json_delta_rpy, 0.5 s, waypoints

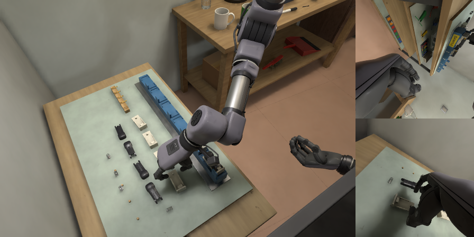R 349 -412 62, -2 1 -100, 57 -82 -2, 23, tips 15 20 109, 23 73 109, 5 44 74, -11 40 66, -27 38 59. L 100 -61 41, -45 -80 40, -12 50 86, 10, tips 15 -34 124, 22 -59 125, 5 -59 125, -12 -60 122, -31 -61 110. Base. Camera 614 -269 707, -57 -25 -78, -34 94 -5

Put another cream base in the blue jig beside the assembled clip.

{"right": {"position": {"x": 6.2, "y": 6.7, "z": -51.0}, "rotation": {"roll": -0.5, "pitch": -0.9, "yaw": 2.5}, "thumb": {"thumb_x": 0.1, "thumb_y": -0.2, "thumb_z": 0.0}, "index": {"index_x": -0.5, "index_y": 0.0, "index_z": 0.7}, "middle": {"middle_x": 0.0, "middle_y": 0.1, "middle_z": -0.4}, "ring": {"ring_x": -0.2, "ring_y": -0.2, "ring_z": -0.1}, "little": {"little_x": -0.1, "little_y": 0.2, "little_z": -0.4}}, "left": {"position": {"x": 0.0, "y": 0.7, "z": 0.0}, "thumb": {"thumb_x": 0.1, "thumb_y": 0.0, "thumb_z": 0.0}, "index": {"index_x": 0.0, "index_y": 0.0, "index_z": -0.6}, "middle": {"middle_x": 0.0, "middle_y": 0.6, "middle_z": -0.7}, "ring": {"ring_x": -0.4, "ring_y": 0.1, "ring_z": 0.0}, "little": {"little_x": -0.2, "little_y": -0.5, "little_z": 0.0}}}
